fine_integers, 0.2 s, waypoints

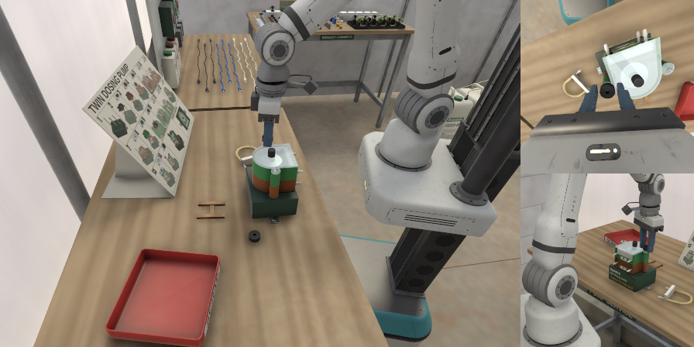R 457 168 161, 1 -1 -100, -7 100 -1, 35. Base. Camera 388 801 575, 10 -76 -64, -99 -16 3
45736,16768,16126,-1077,31343,-97,3513,0,0,0

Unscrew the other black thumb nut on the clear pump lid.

45845,16743,16105,6541,30690,-116,3513,13,0,0
